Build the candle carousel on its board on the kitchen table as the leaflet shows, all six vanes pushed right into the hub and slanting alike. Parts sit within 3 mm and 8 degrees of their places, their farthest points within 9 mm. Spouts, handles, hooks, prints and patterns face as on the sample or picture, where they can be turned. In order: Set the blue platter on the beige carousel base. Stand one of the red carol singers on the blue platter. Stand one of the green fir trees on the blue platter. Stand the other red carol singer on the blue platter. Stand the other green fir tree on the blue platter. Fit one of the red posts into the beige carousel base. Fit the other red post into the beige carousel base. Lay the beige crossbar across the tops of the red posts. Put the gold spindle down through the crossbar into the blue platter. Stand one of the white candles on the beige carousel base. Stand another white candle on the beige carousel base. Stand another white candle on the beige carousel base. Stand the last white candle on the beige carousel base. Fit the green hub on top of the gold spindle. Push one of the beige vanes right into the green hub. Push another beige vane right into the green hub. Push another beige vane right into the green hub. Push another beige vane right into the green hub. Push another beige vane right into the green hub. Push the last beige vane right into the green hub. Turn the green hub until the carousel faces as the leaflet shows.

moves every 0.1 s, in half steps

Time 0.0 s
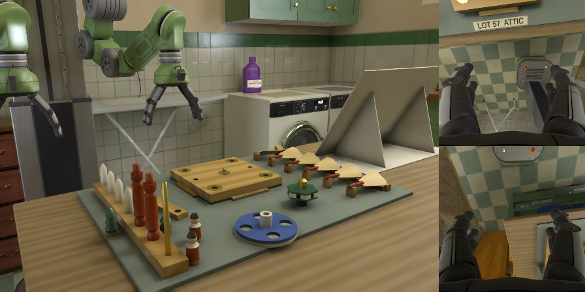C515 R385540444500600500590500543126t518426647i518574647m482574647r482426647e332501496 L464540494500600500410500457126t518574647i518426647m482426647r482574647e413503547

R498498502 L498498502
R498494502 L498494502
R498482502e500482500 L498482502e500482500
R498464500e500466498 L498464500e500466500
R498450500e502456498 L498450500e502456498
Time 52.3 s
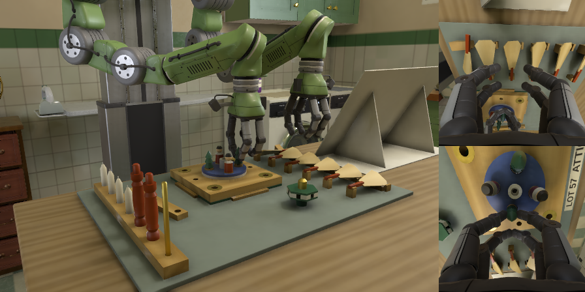C515 R512556454500600500458500591012t518486646i518515646m482505642r482495642e442504484 L552547473494600496555500416038t518527647i518473647m482473647r482527647e508507532

hold
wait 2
R496500500t500511495i500483493m500489494r500511494
R496502500t500501500i500499500m500499500r500501500
R498502500t500499500i500501500m500501500r500499500
Rt500499500i500501500m500501500r500499500
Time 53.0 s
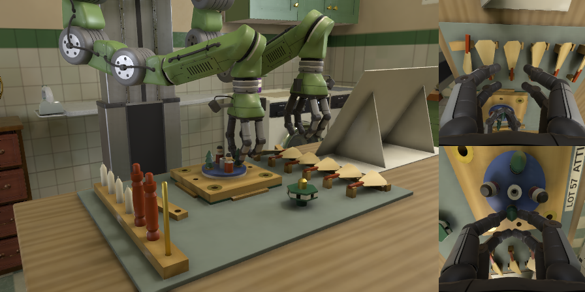C515 R512556454500600500458500591016t518485646i518517646m482506643r482493643e442504484 L552547473494600496555500416038t518527647i518473647m482473647r482527647e508507532

Rt500498500i500501500m500501500r500499500
Rt500498500i500502500m500502500r500498500
Rt500491500i500509500m500513502r500488502
Rt500491500i500509500m500515503r500485503
Ri500506500m500514503r500486503e502502498 Le502500498
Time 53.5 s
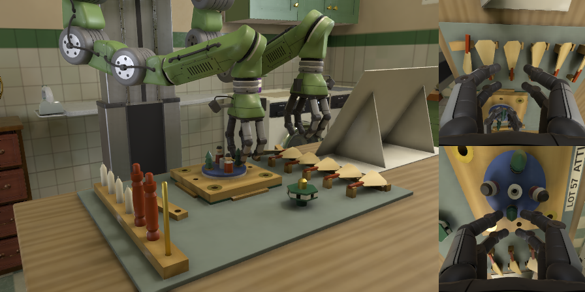C515 R512556454500600500458500591031t518477646i518524646m482516645r482484645e442504484 L552547473494600496555500416038t518527647i518473647m482473647r482527647e508507532

R498492502m500509501 L498492502
R498478500m500505501r500495501e500478498 L498478502e500478500
R496462500e500458498 L496460500e500460500
R496450500e500450498 L496450500e500450500
R496448502m500501500e500452498 L496448502e500450498
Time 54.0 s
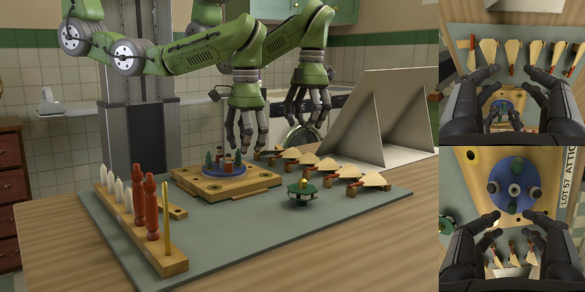C515 R512549454500600500458500591036t518474646i518526646m482525647r482475647e442497484 L552539473494600496555500416038t518527647i518473647m482473647r482527647e508499532

R498452502e502452498 L498452502e502454498
R498462500e502460498 L498462500e502462498
R498478500e500478498 L498478500e502478498
hold
L498498500
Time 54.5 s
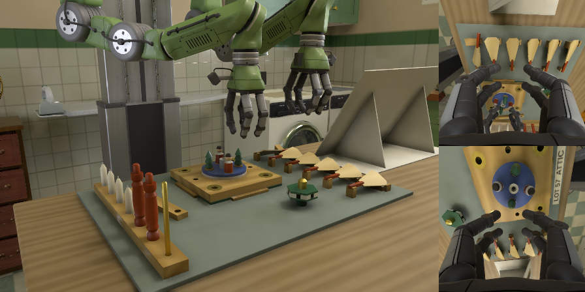C515 R512541454500600500458500591036t518474646i518526646m482526646r482475647e442489484 L552531473494600496555500416038t518527647i518473647m482473647r482527647e508491532

hold
hold
R496498500502500498500r500501500
R491498491t500502500i500497499m500496499r500504499
R482496478502502498500t500511497i500483495m500483495r500517495
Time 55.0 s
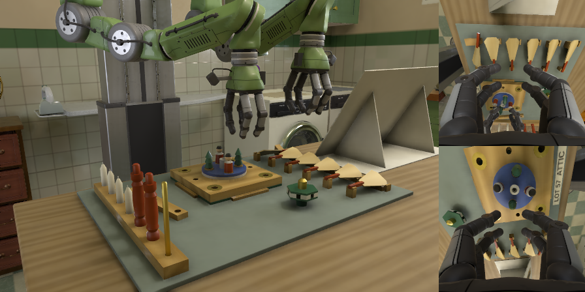C515 R511541452501600501458500591033t518475646i518524646m482524646r482477646e441489484 L552531473494600496555500416038t518527647i518473647m482473647r482527647e508491532

R466494455502504496500t500501500i500498500m500497500r500503500
R452494436503504494500t500511497i500485496m500485496r500515496 L498498500
R443492423503506492500t500496502i500507503m500507503r500492503
R438490415503506490500m500507502r500492502
R436490411503506490500
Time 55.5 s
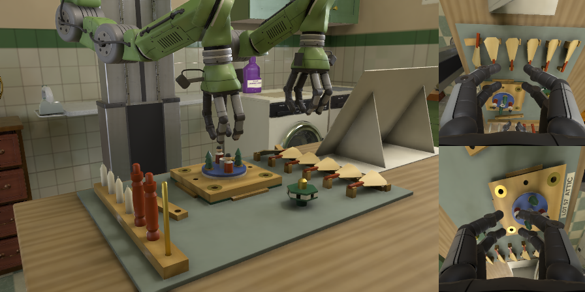C515 R498539433509600504462500593027t518478646i518521646m482521646r482479646e434490479 L552531473494600496555500416038t518527647i518473647m482473647r482527647e508491532

R436490413503506492500
R438490413501506492500
R438490413501506492500
R436490413503506492500
R438490413503506492500
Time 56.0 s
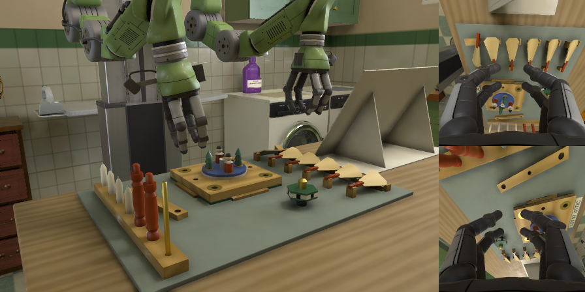C515 R481536408517598507468499595030t518477647i518523647m482523647r482477647e429489469 L552531473494600496555500416038t518527647i518473647m482473647r482527647e508491532

R438490413501506490500
R438490413501506490500
R443500425501506492500
R454512440499504494500
R473522466500502496500e492496477
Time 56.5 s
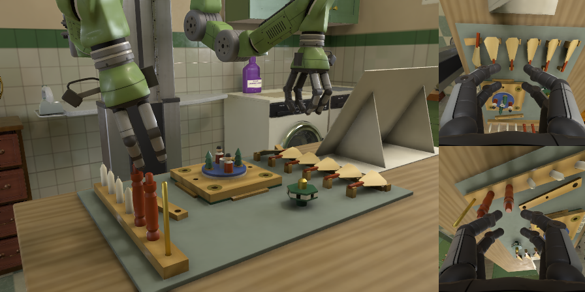C515 R467537388525596508472499596030t518477647i518523647m482523647r482477647e425486455 L552531473494600496555500416038t518527647i518473647m482473647r482527647e508491532

R491522489e497500492
R500514502
hold
hold
hold
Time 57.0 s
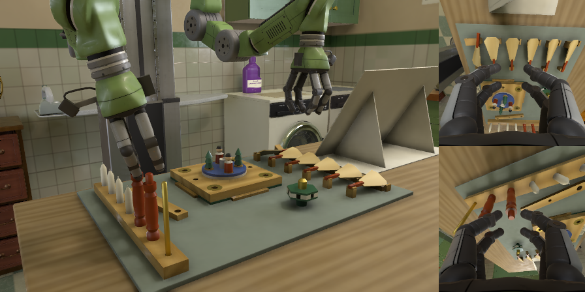C515 R467540387526596508472500596030t518477647i518523647m482523647r482477647e425486455 L552531473494600496555500416038t518527647i518473647m482473647r482527647e508491532

R498498502498502502500
R500496502
hold
R500496504
hold
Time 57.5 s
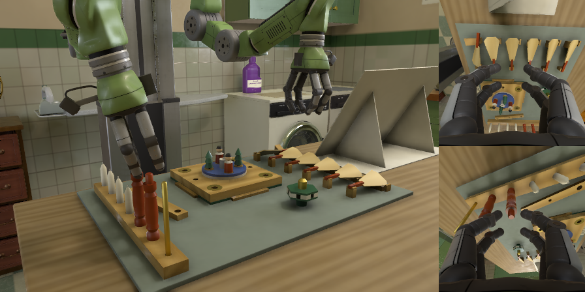C515 R467540387525597507473500596030t518477647i518523647m482523647r482477647e425486455 L552531473494600496555500416038t518527647i518473647m482473647r482527647e508491532

hold
Rt500503500i500497500m500497500r500503500
Rt500509500i500491500m500492500r500508500
Rt500512500i500488500m500488500r500512500
Rt500504498i500493498m500494498r500506498
Rt500515494i500478490m500478491r500522491
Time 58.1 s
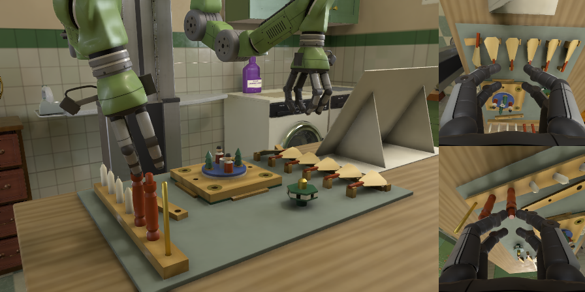C515 R467540387525597507473500596011t518487646i518513647m482514646r482486646e425486455 L552531473494600496555500416038t518527647i518473647m482473647r482527647e508491532

Rt500503500i500497500m500497500r500503500
Rt500510497i500486495m500489496r500512496
Rt500521489i500469482m500476486r500524486
Rt500528482i500459470m500466475r500534475
Rt500524485i500464475m500472481r500528481
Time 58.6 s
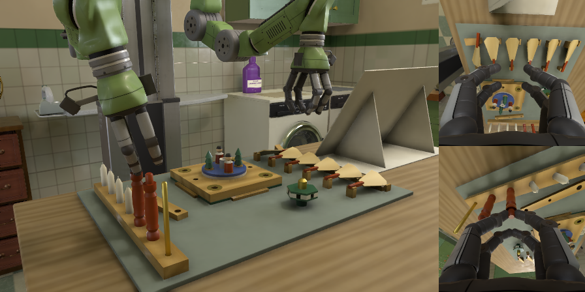C515 R467540387525597507473500596006t518489645i518511646m482505643r482495643e425486455 L552531473494600496555500416038t518527647i518473647m482473647r482527647e508491532

R498496500498500500500t500524487i500464477m500473483r500527483
R498486500t500522488i500465478m500474484r500526484
R500472502m500475484
R509452505t500522489i500466479m500475485r500525485
R519438512t500521489i500467480m500476485r500524485
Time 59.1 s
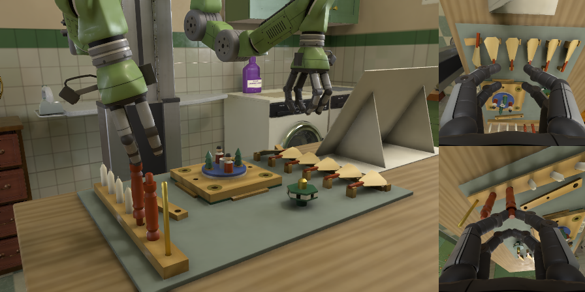C515 R468534388525597507473500596005t519490645i518511646m482505643r482495643e425484455 L552531473494600496555500416038t518527647i518473647m482473647r482527647e508491532

R547454530500502500500m500476486r500524486
R575478547t500519490i500468481m500477487r500523487
R587490554500502500500m500478487r500522487
R589492554500502500500t500518491i500469482
R585494556500504500500m500479488r500521488
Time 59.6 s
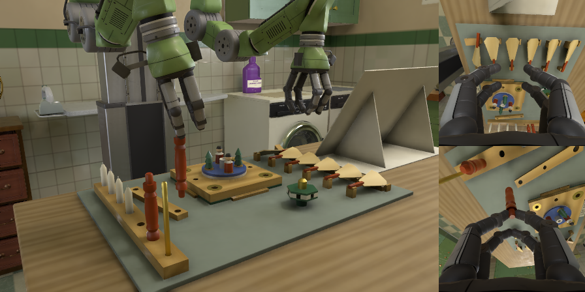C515 R485527397524597506475500597005t519490645i518511646m482505643r482495643e432483460 L552531473494600496555500416038t518527647i518473647m482473647r482527647e508491532

R582494561i500470483
R575492570500502498500t500517491m500480488
R567492576502504498500
R558494583t500517492m500480489r500520489
R550494588500502500500e513506537
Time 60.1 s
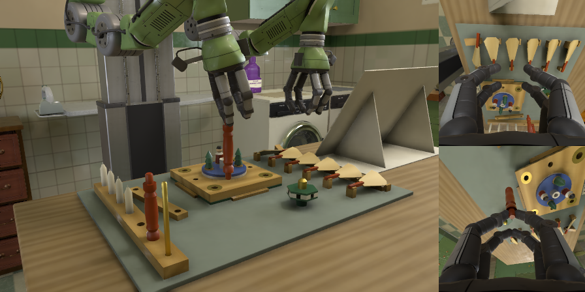C515 R507526418525597505478500598006t519490645i518511646m482505643r482495643e439486468 L552531473494600496555500416038t518527647i518473647m482473647r482527647e508491532

R543492593500502500500e508506541
R533492597502504498500e502510542
R525494600t500516492i500472484m500481489r500519489e496514543
R521494599500502500500i501472485m500482490r500518490e496512543
R519496599500502500500t500516493e495512539
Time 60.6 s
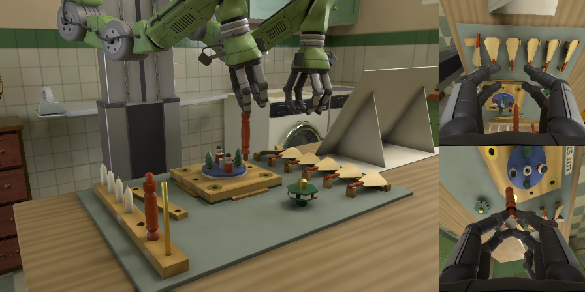C515 R517524445525597504481501598006t519490645i518511646m482505643r482495643e439489480 L552531473494600496555500416038t518527647i518473647m482473647r482527647e508491532

R517500595502502500500e495512535
R513522571502502500500e492514527
R508540541t500515493i501474486m500483491r500517491
R502540518t500514494i501475487m500485492r500516492
R498530504t499513494i501476488m500486493r500514493
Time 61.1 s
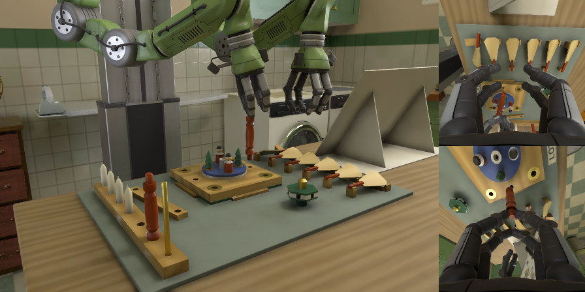C515 R520531461525597504482500598006t519490646i518511647m482505643r482495644e436493487 L552531473494600496555500416038t518527647i518473647m482473647r482527647e508491532

R496516500t499512494i501477488m500487493
Rt500512495i501478489m500488494r500513494
Rt500511495i501479489r500512494
Ri501479489
Ri501480490m500489495
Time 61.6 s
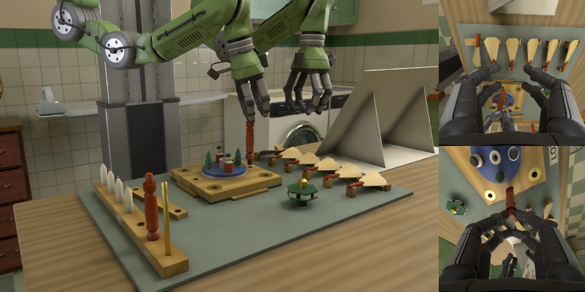C515 R520533461525597504482500598006t518489646i518511646m482505644r482494644e436494487 L552531473494600496555500416038t518527647i518473647m482473647r482527647e508491532

R498500500504500500500i501480490r500511495
R498502500506498499500
R498504500506498499500
R498504500506498499500
R498502500
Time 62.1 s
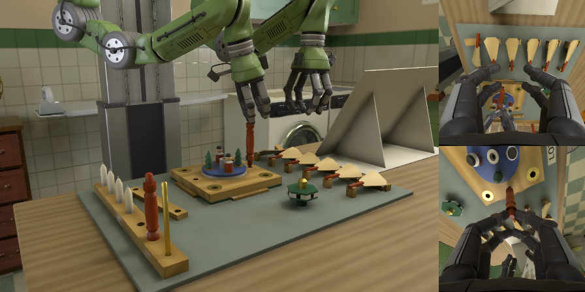C515 R520534461525596509481495598006t518489646i518511646m482505644r482494644e436494486 L552531473494600496555500416038t518527647i518473647m482473647r482527647e508491532

R498504500502500500500
R498508500t500510496i501481491m500490495
R498512502i501481491r500510495
R496516502
R494520501
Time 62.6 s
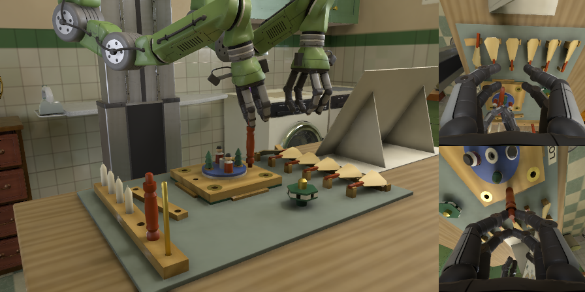C515 R520536461525596510481495598006t518489646i518511646m482505644r482494644e436495485 L552531473494600496555500416038t518527647i518473647m482473647r482527647e508491532

R494526499
R494532499
R494532501
R494528501
R494528501t500511495m500489495r500511495
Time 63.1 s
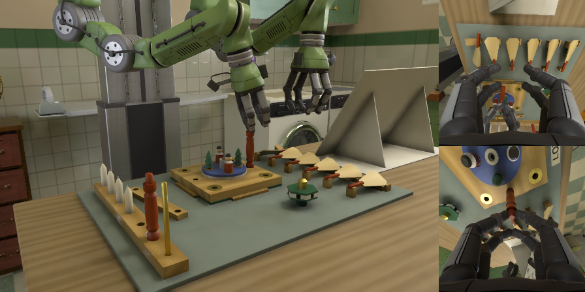C515 R520539460525596510481495598006t518490646i518512646m482505644r482494644e436496485 L552531473494600496555500416038t518527647i518473647m482473647r482527647e508491532

R494526501t500513494i500479490m500487493r500513493
R496514502t501514494i500476489m500485492r500515492
R498502504t501516492i500473487m500482490r500518490
R498498504t501517492i500471486m500480489r500520489
Ri500472485m500481489
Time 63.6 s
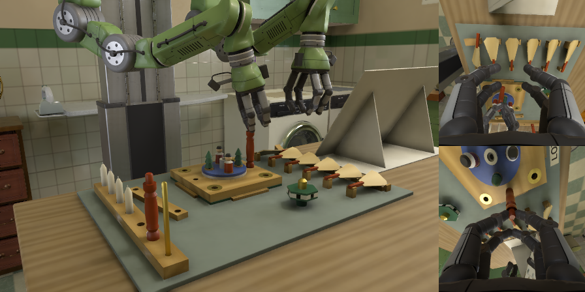C515 R520539460524596510481494598006t518490645i518512646m482505644r482495644e436496485 L552531472494600496555500416038t518527647i518473647m482473647r482527647e508491532

Rm500482490r500519490
Rt500516492i500474486m500483490r500517490
Rt500515493i500475487m500484491r500516491
R498500500t500514493i500476488m500485492r500515492
hold
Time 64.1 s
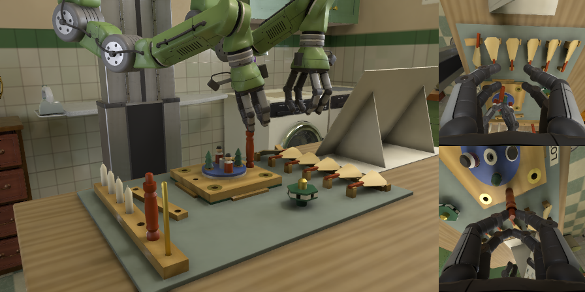C515 R520539461525596510481495598006t519490646i518512646m482505644r482495644e436496486 L552531473494600496555500416038t518527647i518473647m482473647r482527647e508491532

R498502498i500477488
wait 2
R498500502t500510496i500482492m500489495r500511495
Rt500504499i500494498m500496499r500504499
Rt500499500i500501500m500501500r500499500
Rt500499500i500501500
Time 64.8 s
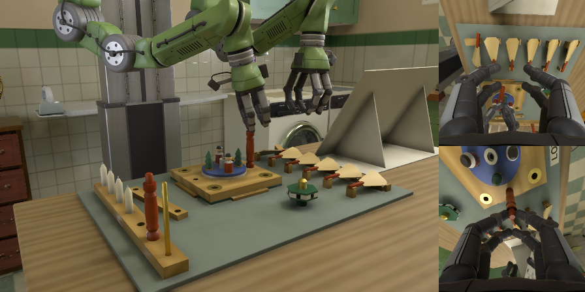C515 R520539461525596510481495598009t519488646i518513647m482507644r482493644e436496486 L552531473494600496555500416038t518527647i518473647m482473647r482527647e508491532

Rt500498499i500502499m500501499r500499499
Rt500498500i500502500m500502500r500498500
R498498500t500494500i500506500m500507500r500493500
R498492500t500488501i500509500m500513502r500487502
R498482500m500513502r500487502
R496472496t500495501
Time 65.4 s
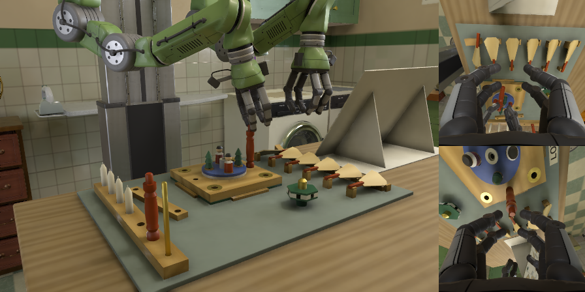C515 R520537460525596510481495598030t519476646i518522646m482519646r482480646e436495486 L552531473494600496555500416038t518527647i518473647m482473647r482527647e508491532

R484462479500508500500t500499500m500505501r500495501
R472458454500518500500m500503501
R459474429498526500500
R450494412498532500500
R447504404498536500500r500499500
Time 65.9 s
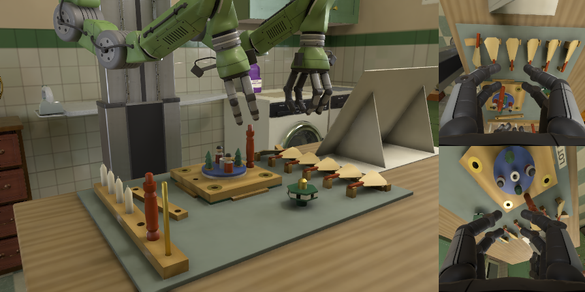C515 R511531443527596504503495600031t519476646i518523646m482523647r482477646e434494482 L552531473494600496555500416038t518527647i518473647m482473647r482527647e508491532

R447504402498536500500
R447504404498536500500
R447504404498536500500
R447504404496536502500
R445504407496536502500
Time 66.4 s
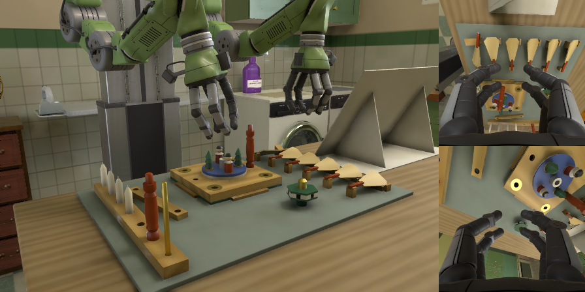C515 R497532416526596494536497593031t519476646i518523646m482523647r482476647e431494475 L552531473494600496555500416038t518527647i518473647m482473647r482527647e508491532

R447504406496536500500
R447504404498536500500
R447504404498536502500
R449504406496536502500e502484452
R449504406496536502500e502480452
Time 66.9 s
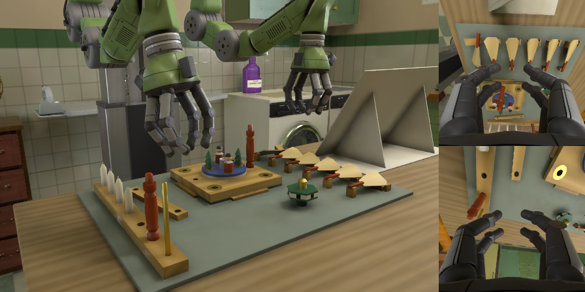C515 R483534389521597485565498576031t519476646i518523646m482523647r482476647e430492464 L552531473494600496555500416038t518527647i518473647m482473647r482527647e508491532

R449504408496534502500
R454512418498530502500
R464520431498526500500
R478526462498516500500
R493526489
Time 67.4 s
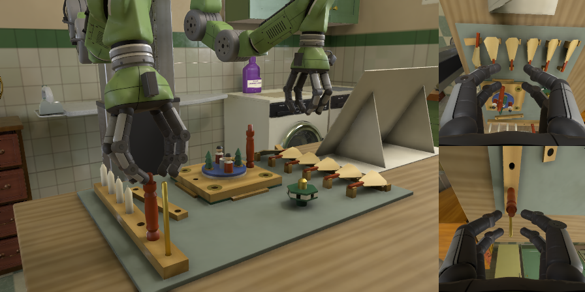C515 R473539371516597480580499559031t519476646i518523646m482523647r482476647e430489453 L552531472494600496555500416038t518527647i518473647m482473647r482527647e508491532

R500516502
hold
R501498506498500500500
hold
hold
hold
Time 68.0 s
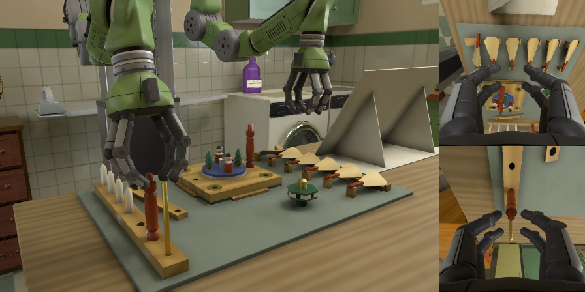C515 R474540371516597479580500560031t519476646i518523646m482523647r482476647e430490453 L552531473494600496555500416038t518527647i518473647m482473647r482527647e508491532

hold
hold
R500496504
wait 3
R498496500t500505500i500495500m500494500r500505500
Rt500511500i500489500m500488500r500511500
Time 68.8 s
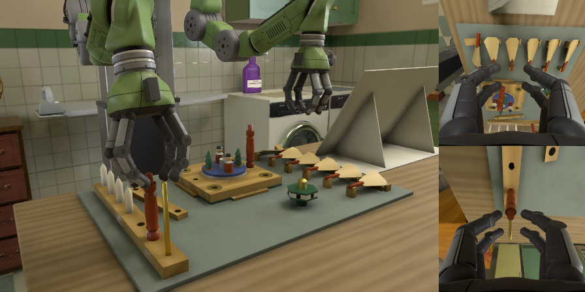C515 R474540371516597479580500560029t519477646i518522646m482522647r482477646e430490453 L552531473494600496555500416038t518527647i518473647m482473647r482527647e508491532

Rt500511500i500488500m500488500r500512500
Rt500504499i500494498m500493498r500506498
Rt500514493i500478490m500478489r500522490
Rt500501500i500499500m500498500r500501500
Rt500512496i500483493m500485494r500515494
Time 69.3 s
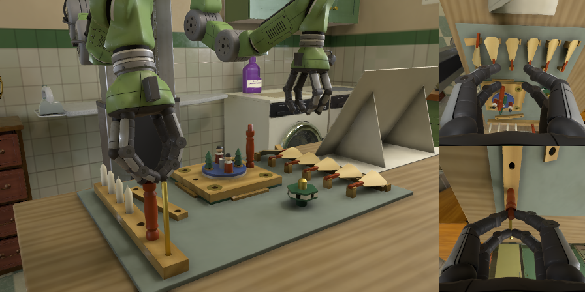C515 R474540371516597479580500560008t519488645i518511645m482506643r482493644e430490453 L552531473494600496555500416038t518527647i518473647m482473647r482527647e508491532

Rt500523488i500467480m500472482r500528483
Rt500531481i500458469m500463471r500537472
Rt500527484i500461473m500467476r500533477
Rt500525486i500463476m500470479r500530480
R498494502t499522488i500464478m500472482r500528482
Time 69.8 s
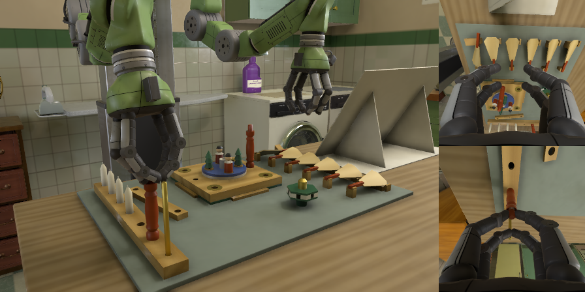C515 R474540371516597479580499560006t519490645i518512646m482504643r482494643e430490453 L552531473494600496555500416038t518527647i518473647m482473647r482527647e508491532

R498486502t499521489i500466480m500473483r500527484
R498474502t500520490i500467481m500475485r500525485
R499454508t500519490i500469482m500476485r500524486
R502440522500498502500t500518491i500470483m500477486r500523487
R509456555t500516492i500472484m500479488r500521488
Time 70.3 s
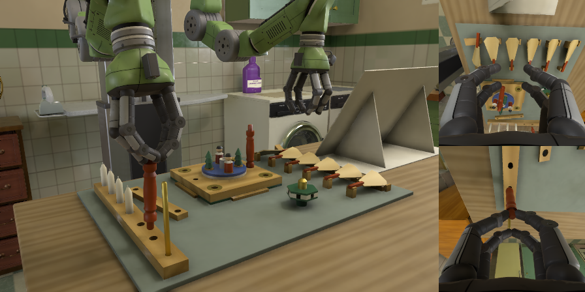C515 R474531373516597479580500560006t519490645i518512646m482504644r482494644e431488454 L552531473494600496555500416038t518527647i518473647m482473647r482527647e508491532

R516480587500498500500t500515493i500473485m500480489r500520489
R519496603500496500500i500474486m500481489r500519490
R520500605502496502500t500514493r500518490
R517500603502496502500i500475486m500482490
R517500601502496500500t500513494r500517491
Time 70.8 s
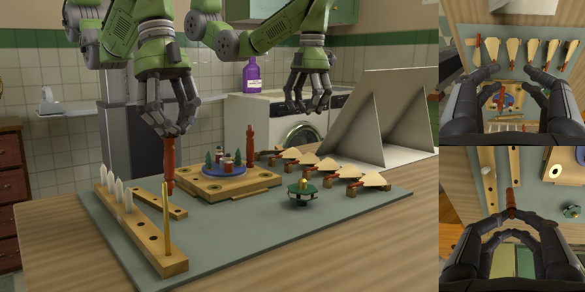C515 R479528398516596479578501562006t519490645i518512646m482504644r482494644e427494471 L552531473494600496555500416038t518527647i518473647m482473647r482527647e508491532

R519502601502496500500i500475487m500483491
R519502601502496500500
R517502603502496500500
R517504601502496500500
R516508591502496500500t500513494i500476488m500484491r500516492
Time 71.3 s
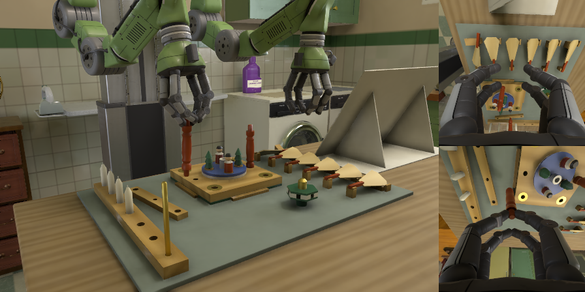C515 R484528425517596480576500565006t519490646i518511646m482504644r482494644e421498487 L552531473494600496555500416038t518527647i518473647m482473647r482527647e508491532

R513514573
R506520544
R501522516t500512495i500477488m500485492r500515492
R500514504i500478488
hold
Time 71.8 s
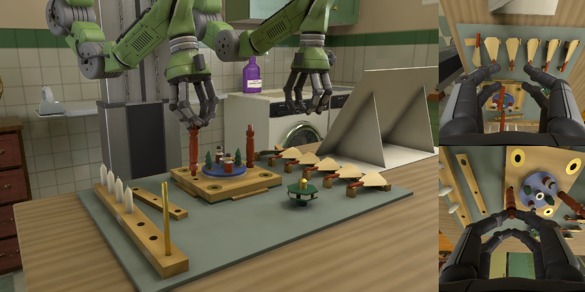C515 R486533436517597481575500566006t519489646i518511646m482504644r482494644e418500491 L552531473494600496555500416038t518527647i518473647m482473647r482527647e508491532

R498500500t499511495i500479489m500486493r500514493
hold
R498498502500498500500i501480490m500487493r500513494
R496502500504498498500
R496506498505498493500t500510495
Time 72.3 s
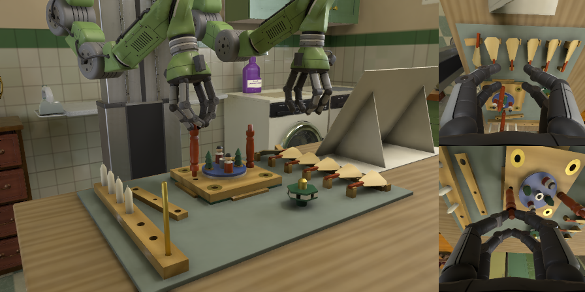C515 R486533436518597482575498566006t518489646i518511646m482505644r482494644e418500491 L552531473494600496555500416038t518527647i518473647m482473647r482527647e508491532

R498508498503498494500m500488494r500512494e494500503
R498508500502498498500
R496508502t500512495i500479490m500486493r500514493
R496512504t500513494i500477488m500484491r500516491
R498518502t500514494i500477487m500483491r500517491
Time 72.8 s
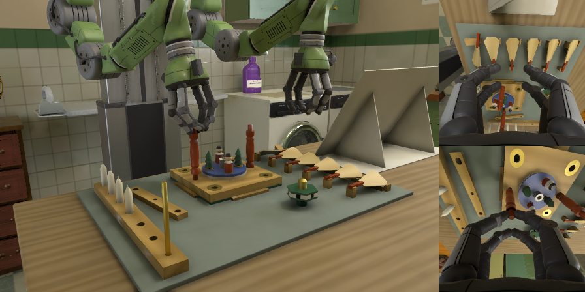C515 R486535435521597484574495567006t518489646i518511646m482505644r482494644e417501492 L552531473494600496555500416038t518527647i518473647m482473647r482527647e508491532

R498526502i500476487
R496536500t501516493i500475487m500481489r500519490
R494544501t501517492i500472485m500478487r500522488
R492550501t501518491i500468483m500475485r500524485
R492556499t500520490i500464480m500472482r500528482
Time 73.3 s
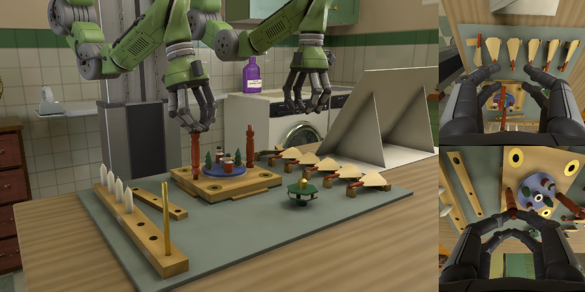C515 R486536436522596484574495567005t518492643i518514645m482504644r482494644e417501491 L551531474494600496555500416038t518527647i518473647m482473647r482527647e508491532

Rt500522488i500459475m500468477r500532478
Rt500524486i500456471m500465473r500535474
R493542495t501525485i500454469m500464471r500536472
R495530494t501526484i500453468m500463470r500537471
R497526494
